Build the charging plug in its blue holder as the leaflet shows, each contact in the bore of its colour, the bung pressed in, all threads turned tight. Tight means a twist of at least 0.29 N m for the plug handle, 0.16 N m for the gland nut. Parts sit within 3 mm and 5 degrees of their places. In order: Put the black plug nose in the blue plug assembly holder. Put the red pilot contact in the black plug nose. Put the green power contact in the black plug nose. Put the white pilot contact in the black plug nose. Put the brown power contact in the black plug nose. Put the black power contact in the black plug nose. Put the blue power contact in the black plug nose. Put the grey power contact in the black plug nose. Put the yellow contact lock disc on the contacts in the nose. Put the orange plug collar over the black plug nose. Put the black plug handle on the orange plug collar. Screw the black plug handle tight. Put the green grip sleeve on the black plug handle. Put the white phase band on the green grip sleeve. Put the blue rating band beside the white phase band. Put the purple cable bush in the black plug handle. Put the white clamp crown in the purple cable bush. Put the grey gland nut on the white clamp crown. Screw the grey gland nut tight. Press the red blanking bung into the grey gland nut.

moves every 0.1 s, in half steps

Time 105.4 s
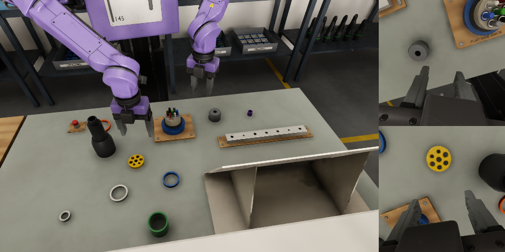C546 R460632366500600501400500506074e397538406 L513626411499600499407499538042e544513464

R481556417497478499500 L588528550e549508545
R481564445497484499500 L575522544501498497500e541508540
R490552474 L552514530e525506527
R494528489 Le511502513
L508502503
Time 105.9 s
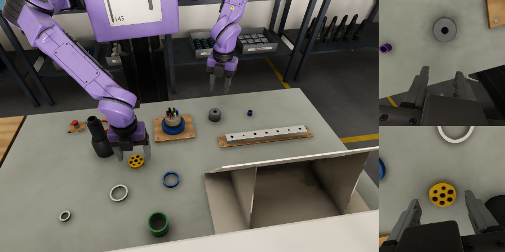C546 R458644354500600501400500495074e400552403 L528630419500600500407500537042e553514472

hold
hold
R500514500
R501526502
R501534502
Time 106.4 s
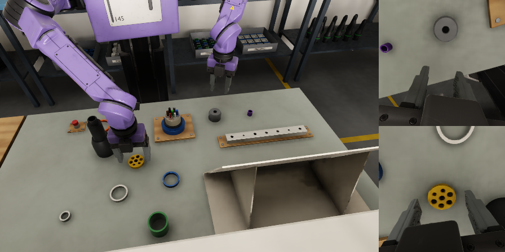C546 R457645354500600500400500495074e400553403 L528630419500600500407500537042e553514472

R500528500
R500518500
hold
hold
hold
R500500500500500500460
